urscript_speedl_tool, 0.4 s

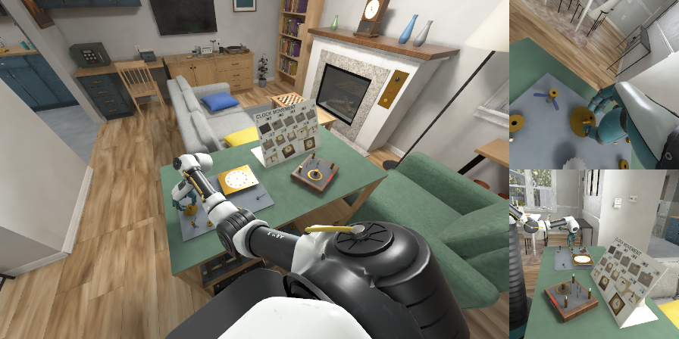R -290 643 403, 0 100 0, -89 0 -46, 25, tips 15 27 124, 24 67 125, 6 67 125, -10 40 66, -21 39 59. Base. Head -35 46. Camera 698, 0 72 69, 100 0 0

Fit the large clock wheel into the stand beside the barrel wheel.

speedl(in_tool([-0.001, 0.000, 0.007, 0.00, 0.00, 0.00]), a=5)
rq_move(187)
set_thumb([0.000, 0.000, 0.000])
set_index([0.000, 0.000, 0.000])
set_middle([0.000, 0.000, 0.000])
set_ring([0.000, 0.000, 0.000])
set_little([0.000, 0.000, 0.000])
set_base([0.000, 0.000, 0.000])
set_head([0.00, 0.00])
